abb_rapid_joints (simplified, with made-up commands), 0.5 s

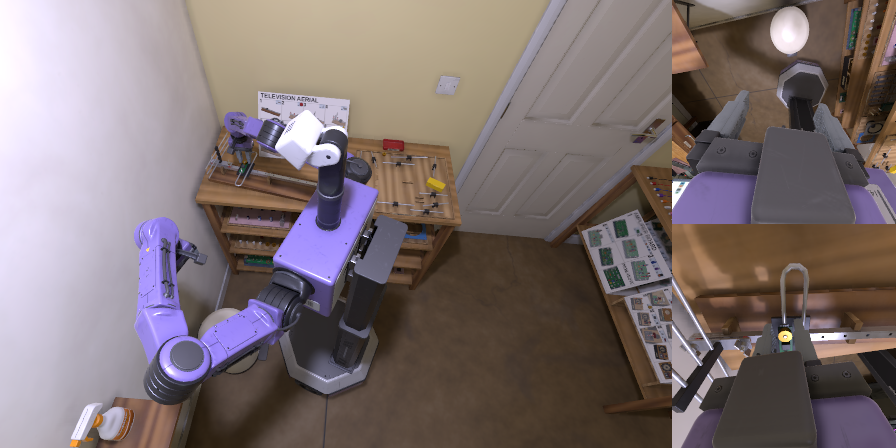R joints 106 -6 -37 59 63 -70 58, 621 -374 102, 0 0 -100, -94 -34 0, 29. L joints 170 53 27 126 -24 -94 73, 379 251 323, 0 0 -100, 0 -100 0, 94. Torso joints 785. Base. Camera -140 479 1233, 18 -53 -83, -91 -41 6
T_ROB_R: MoveAbsJ [106.4,-6.2,-36.7,59.2,63.0,-70.4,57.9], v10, fine, tool0;
T_ROB_R: g_MoveTo 28.7;
T_ROB_L: MoveAbsJ [169.8,53.0,27.0,126.5,-24.1,-94.5,73.4], v10, fine, tool0;
T_ROB_L: g_MoveTo 94.0;
Set_torso [784.9];
Set_base [0.0,0.0,0.0];

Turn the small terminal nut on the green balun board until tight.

T_ROB_R: MoveAbsJ [106.8,-4.7,-33.8,57.7,59.2,-69.8,24.1], v30, fine, tool0;
T_ROB_R: g_MoveTo 0.0;
